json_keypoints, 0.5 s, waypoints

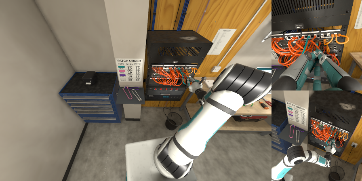R 568 -385 1305, 100 -7 -2, -5 -51 -86, 3, tips 0 -3 147, 7 1 150, 5 10 152, -7 13 149, -7 1 150. Base. Camera 21 172 1813, 68 -10 -73, -15 -99 0
{"arm": {"points": [448.7, -376.5, 1306.6, 569.0, -379.5, 1314.6, 567.7, -391.4, 1294.6], "thumb": [0.0, -3.1, 146.6], "index": [7.3, 0.6, 150.4], "middle": [5.5, 9.8, 152.0], "ring": [-6.6, 13.1, 149.3], "little": [-7.0, 1.2, 150.2]}, "base": [0.0, 0.0, 0.000]}

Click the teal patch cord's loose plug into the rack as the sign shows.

{"arm": {"points": [465.2, -377.0, 1307.4, 587.8, -367.1, 1335.3, 581.7, -404.5, 1267.6], "thumb": [0.0, 28.7, 118.5], "index": [-44.0, 14.7, 99.4], "middle": [-27.5, -38.3, 99.0], "ring": [20.2, -27.0, 103.8], "little": [44.9, 12.2, 100.5]}}
